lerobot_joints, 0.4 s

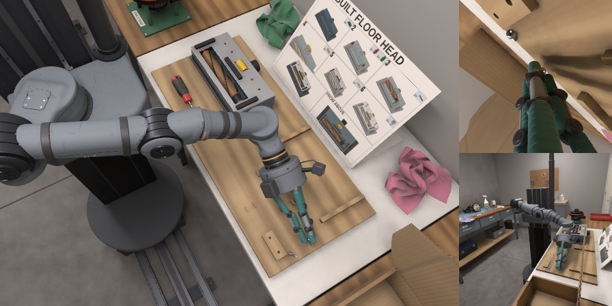R joints 39 -113 96 17 -85 78 170, 571 392 40, 84 -1 -54, -54 -1 -84, 13. Torso joints 791. Base. Camera 652 127 894, -39 22 -89, 49 87 0
{"j1.pos": 38.5, "j2.pos": -112.8, "j3.pos": 95.6, "j4.pos": 16.9, "j5.pos": -85.0, "j6.pos": 77.6, "j7.pos": 169.5, "grip.pos": 10, "t1.pos": 791.4, "forward.pos": 0.0, "left.pos": 0.0, "turn_left.pos": 0.0}

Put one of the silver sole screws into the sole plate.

{"j1.pos": 37.3, "j2.pos": -117.5, "j3.pos": 83.2, "j4.pos": 28.5, "j5.pos": -79.3, "j6.pos": 83.5, "j7.pos": 146.6, "grip.pos": 7, "t1.pos": 791.4, "forward.pos": -0.1, "left.pos": 0.0, "turn_left.pos": 0.0}
